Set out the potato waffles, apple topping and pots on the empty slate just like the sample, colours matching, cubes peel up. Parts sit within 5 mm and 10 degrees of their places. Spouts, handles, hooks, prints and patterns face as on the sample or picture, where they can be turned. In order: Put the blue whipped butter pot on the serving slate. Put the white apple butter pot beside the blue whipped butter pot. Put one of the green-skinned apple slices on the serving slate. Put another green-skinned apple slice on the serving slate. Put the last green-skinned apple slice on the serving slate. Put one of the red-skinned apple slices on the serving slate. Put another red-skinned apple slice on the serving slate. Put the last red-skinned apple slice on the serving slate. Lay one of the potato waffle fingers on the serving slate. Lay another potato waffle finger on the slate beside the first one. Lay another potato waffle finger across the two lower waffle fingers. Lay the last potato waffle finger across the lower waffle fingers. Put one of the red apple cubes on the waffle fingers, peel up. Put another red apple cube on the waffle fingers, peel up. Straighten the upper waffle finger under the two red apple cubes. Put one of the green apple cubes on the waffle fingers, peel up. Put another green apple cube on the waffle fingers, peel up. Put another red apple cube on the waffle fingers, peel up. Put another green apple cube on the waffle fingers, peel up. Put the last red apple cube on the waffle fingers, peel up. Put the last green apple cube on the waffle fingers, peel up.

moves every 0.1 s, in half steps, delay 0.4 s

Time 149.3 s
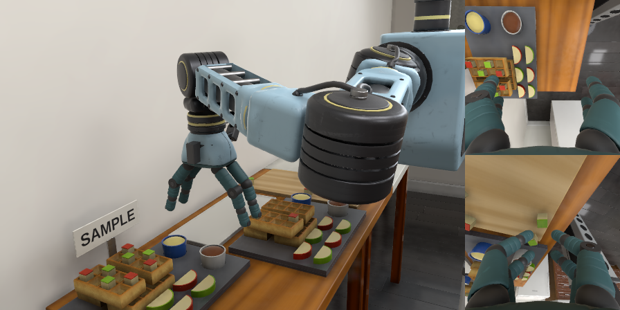C516 R584605534492593463598500480026t519479631i519521631m481521631r481479631e659527567 L488572414500600500586500450112t519572627i519428628m481427628r481572627e527529350

L551534592t500501500r500501500
L556538604
L559540607503504500500
L560542608
L561542607501504499500e406478610
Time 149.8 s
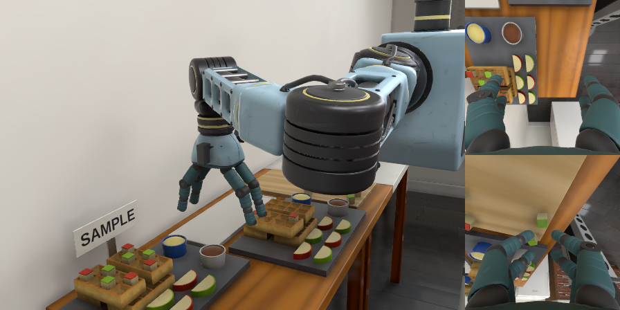C516 R584605534492593464598500480026t519479631i519521631m481521631r481479631e659527567 L492575422500600499586500449112t519570629i519432630m481432630r481569629e521527352

L560544608501504499500e409480623
L559544607501504499500e422484633
L557546605503504500500
L556544601503504500500
R501498499 L552542591
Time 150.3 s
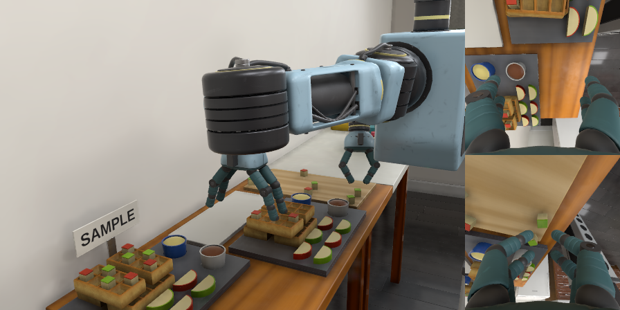C516 R584605534492593464598500480026t519479631i519521631m481521631r481479631e659527567 L503584445499600499585500447112t519571629i519429629m481429628r481571628e500522370

L545540578
L535534558504502499500
L524528540
L513518523503502500500
L507512510
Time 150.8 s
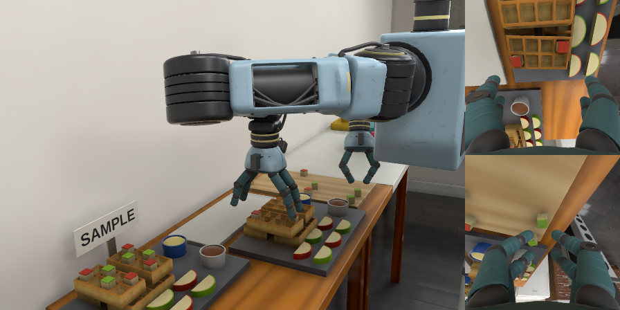C516 R584605534492593463598500480026t519479631i519521631m481521631r481479631e659527567 L514594467500600498583500445112t519571629i519429629m481429628r481571628e486521399

L503506503
hold
hold
hold
L499508499
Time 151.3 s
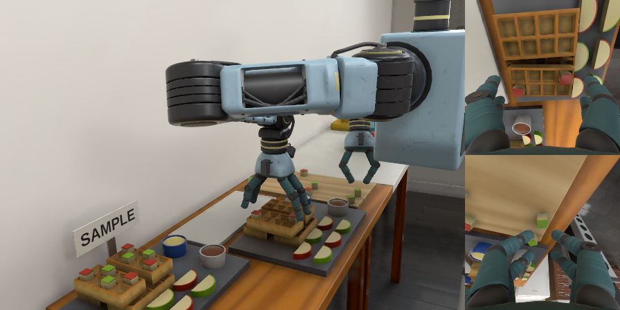C516 R584605534492593463598500480026t519479631i519521631m481521631r481479631e659527567 L519600477500600500583500444112t519571629i519429629m481429628r481571628e485525411

L499518499500498500500
L500528497
L500530497
L501526499
L501520499501500499500
L501512499
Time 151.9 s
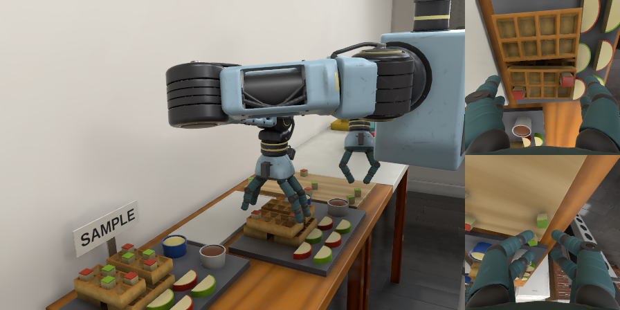C516 R584605534492593463598500480026t519479631i519521631m481521631r481479631e659527567 L519601477500600500583500444112t519571629i519429629m481429628r481571628e485525412

L500506497
hold
hold
hold
Lt500487503i500512503m500512503r500487503
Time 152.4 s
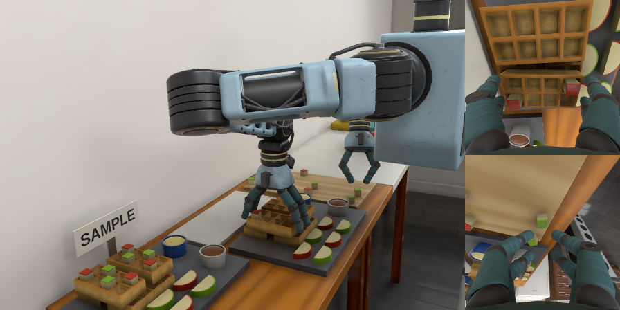C516 R584605534492593463598500480026t519479631i519521631m481521631r481479631e659527567 L519607477500600500583500444112t519571629i519429629m481429628r481571628e485528412

hold
Li500510502m500509502r500490502
Lt500496502i500506503m500507503r500495502
Lt500494502i500512504m500512504r500491503
Lt500493502i500513504m500513504r500490503
L501498499t500493502i500511503m500511503
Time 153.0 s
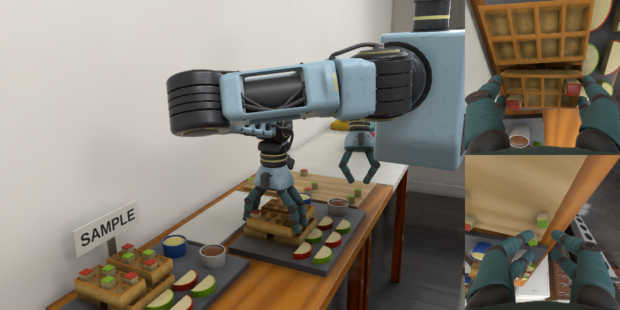C516 R584605534492593463598500480026t519479631i519521631m481521631r481479631e659527567 L519607477501600500583500444112t519564630i519434630m481434630r481565630e485528412

L501494499r500491503
L501488499
L500484497
L500484497
L500486494500498500500
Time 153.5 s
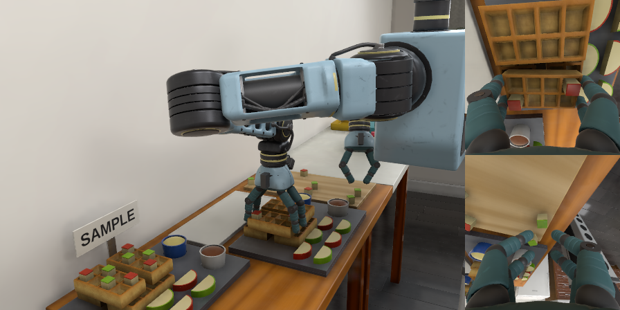C516 R584605534492593463598500480026t519479631i519521631m481521631r481479631e659527567 L519607477500600500583500444109t519562631i519437631m481437631r481562631e485528412

L500488494500494500500
L499488493499490501500
L497490494499490501500
L499492496
L499494496500496500500
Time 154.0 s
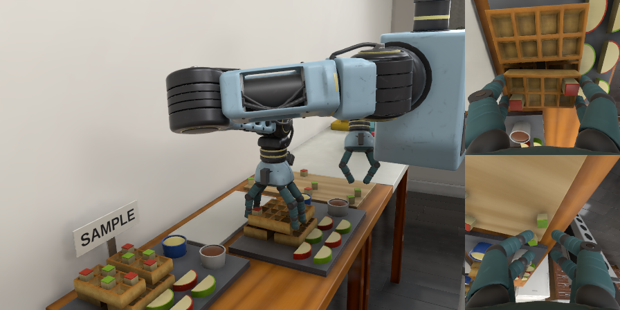C516 R584605534492593463598500480026t519479631i519521631m481521631r481479631e659527567 L519604477500600500583500444105t519561632i519439632m481439631r481561632e485527412

hold
hold
hold
L499506499501500501500
L499512499
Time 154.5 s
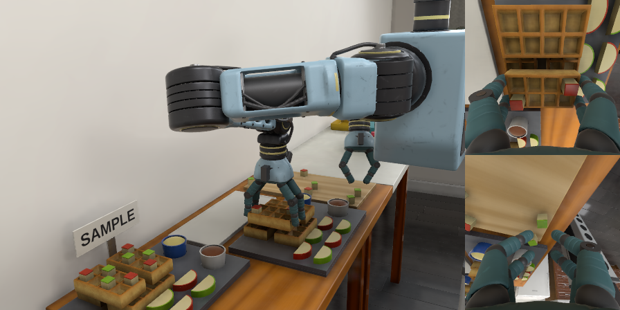C516 R584605534492593463598500480026t519479631i519521631m481521631r481479631e659527567 L519602476500600500586500449103t519560632i519440632m481440632r481560632e485526411

L499518499
L499518499
L501516499
L501512499
hold
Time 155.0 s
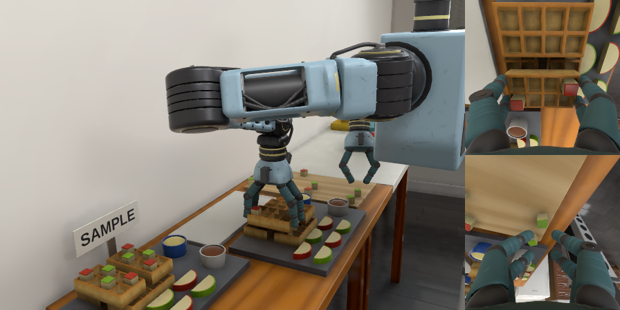C516 R584605534492593463598500480026t519479631i519521631m481521631r481479631e659527567 L518603476500600500586500450103t519560632i519441632m481441632r481560632e485527410

L500502497
hold
hold
Lt500498501i500502501m500503501r500497501
L501500499t500501500i500499500m500499500r500501500
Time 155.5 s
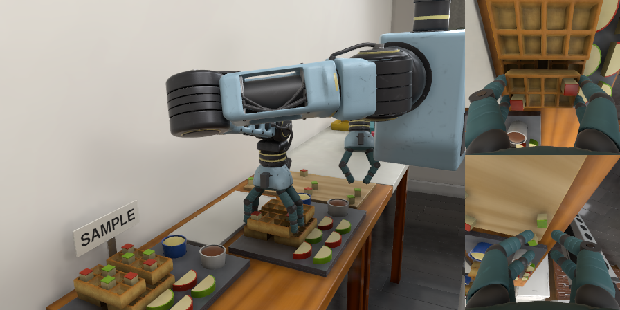C516 R584605534492593463598500480026t519479631i519521631m481521631r481479631e659527567 L518606476500600500586500450102t519560632i519441632m481441632r481560632e485528411

Lt500502500i500498500m500498500r500502500e499494501
Lt500504500i500496500m500496500r500504500
Lt500511496i500489496m500489496r500511496
Lt500510496r500511495
Li500492496m500492496r500508496
Lt500503498
hold
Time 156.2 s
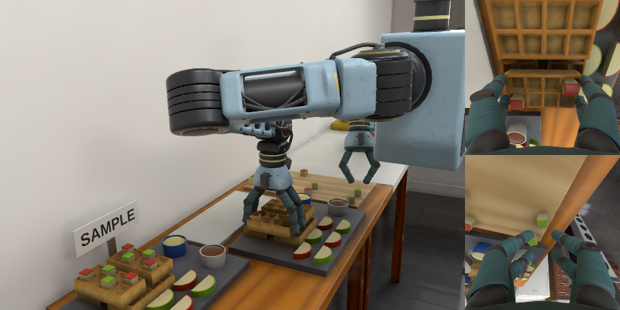C516 R584605534492593463598500480026t519479631i519521631m481521631r481479631e659527567 L518607476500600500586500450110t519563632i519437632m481437632r481563632e485528411

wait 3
R500508497
R500518497500498500500
R500526497
R500530497
R502526496
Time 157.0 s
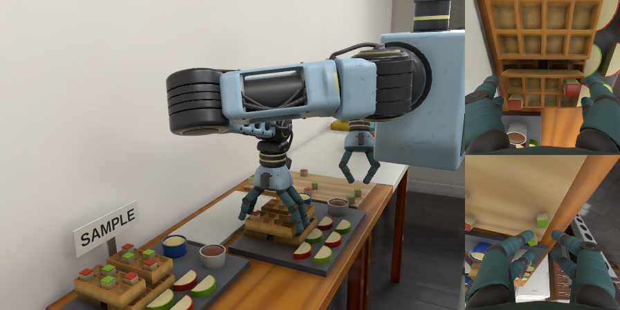C516 R584605534492593463598500480026t519479631i519521631m481521631r481479631e659527567 L518607476500600500586500450112t519573627i519428628m481428627r481572628e485528411

R500520497
hold
hold
hold
hold
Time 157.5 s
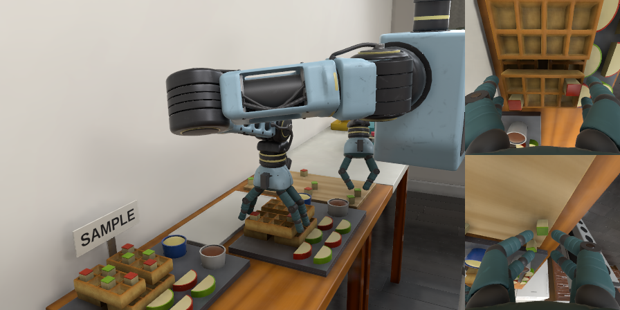C516 R584610534493593463598500481026t519479631i519521631m481521631r481479631e656528569 L518607476500600500586500450112t519573627i519428627m481428627r481572628e485528411

Rt500505500i500495500m500495500r500504500
hold
Rt500505500m500495500r500504500
Rt500503500i500496500m500496500r500504500
Rt500503499i500495499m500495499r500505499
Rt500505498i500492497m500493497r500507497
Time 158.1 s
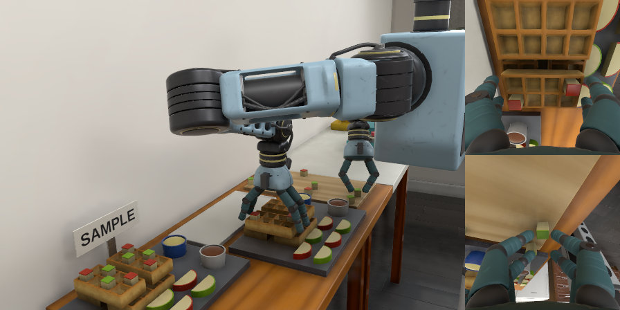C516 R584612534493593463598500481021t519481631i519519631m481519631r481481631e655528569 L518607476500600500586500450112t519573627i519428627m481428627r481572628e485528411

R500496497 L500496497
R500492497t500505498i500491497m500495498r500505498 L500490497
R489480491500502500500 L496474490
R472464482500504500500 L492454480
R447452467500506500500t500505499 L482434460
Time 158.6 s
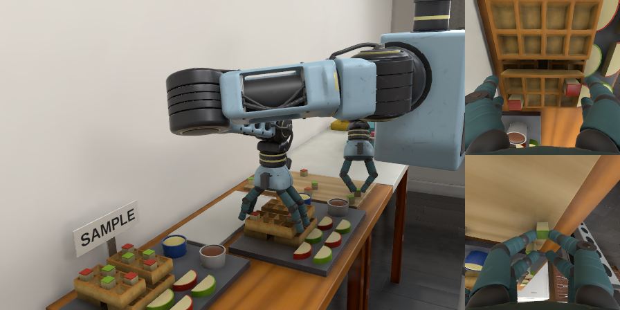C516 R584612534493593463598500481014t519485631i519515631m481511629r481488629e655528569 L518607476500600500586500450112t519573627i519428627m481428627r481572628e485528411

R424448454500508500500 L468424434
R406452440500510500500 L456422412500498500500
R396456430500512500500 L451428398
R395462423500514500500 L449436389
R397468419499514501500 L446444386499500499500
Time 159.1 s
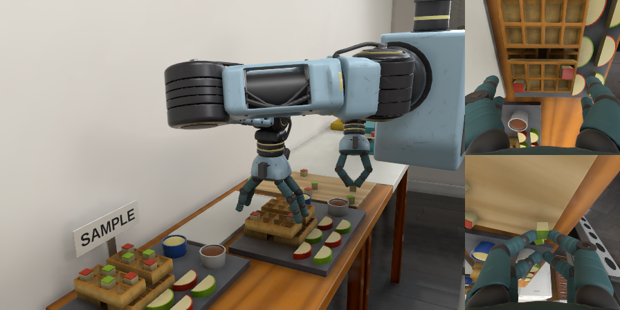C516 R578605531492593464598500479014t519485631i519515631m481508628r481492628e652527571 L516598472499600500586501450112t519573627i519428627m481428627r481573628e485524406

R401472415499514501500 L445450382
R403476410499514501500 L443456381
R406478408499516501500 L443460381
R408482405499516501500 L445464382
R411486402500516503500e369496453 L449468389e594530434
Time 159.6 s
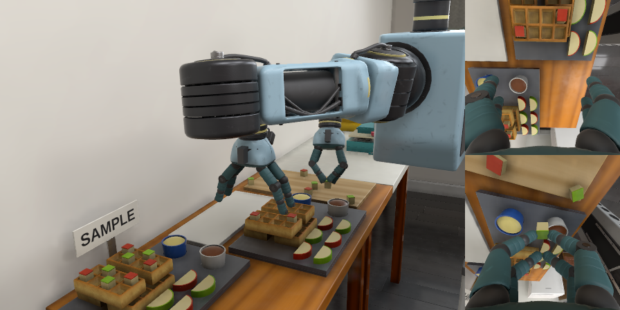C516 R556597516490593465595499470013t519485631i519515631m481508628r481492628e625525578 L505584450500600501587501450112t519573627i519428627m481428627r481573628e495521377

R416488398500514503500e372498442 L453472399e578532455
R420492394500514503500e382498432 L462478418e558526471
R426496394499514501500e392504426 L471484437e540514482
R434502400499514501500 L482490457
R444506410500512503500 L491494476
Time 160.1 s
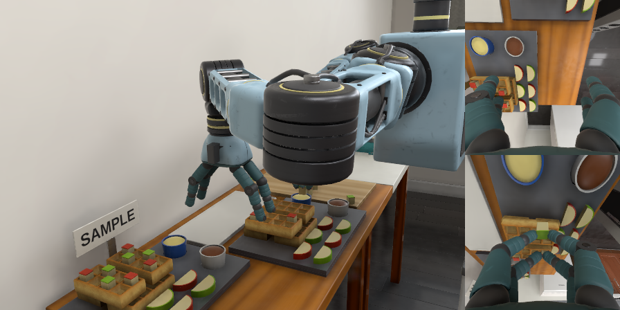C516 R536593495486593466592499460013t519485631i519515631m481508628r481492628e595524572 L493575425500600501587501450112t519573627i519428627m481428627r481573628e518526354

R457512425500510503500 L498496489
R471516445
R483518467
R492514486
R499508496499502501500
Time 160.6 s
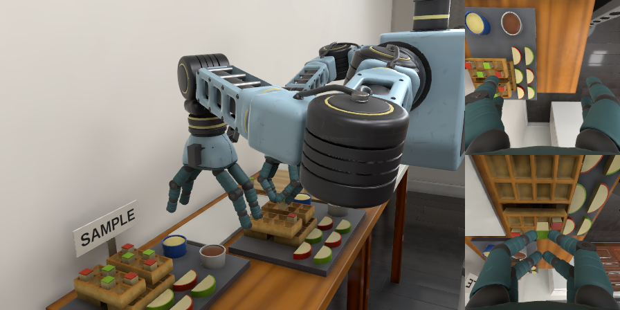C516 R521593474483593468587499451013t519485631i519515631m481508628r481492628e572525556 L488573414500600501587500450112t519573627i519428627m481428627r481573628e527530350

hold
hold
R503500500
hold
hold
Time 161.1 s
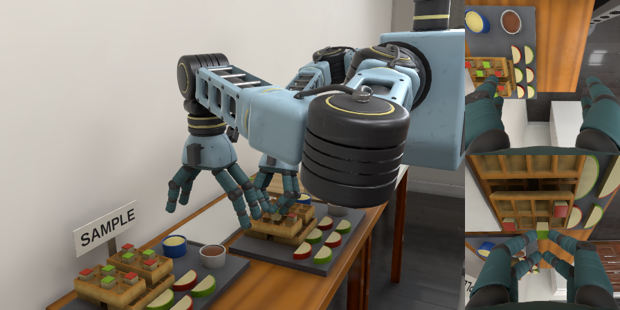C516 R518596468482593468586499449013t519485631i519515631m481508628r481492628e567527549 L488573414500600500587500450112t519573627i519428627m481428627r481573628e528530350

hold
hold
R503498503 L504498502
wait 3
R504506502501500501500
R504512502501498501500
R504516502
R503518500
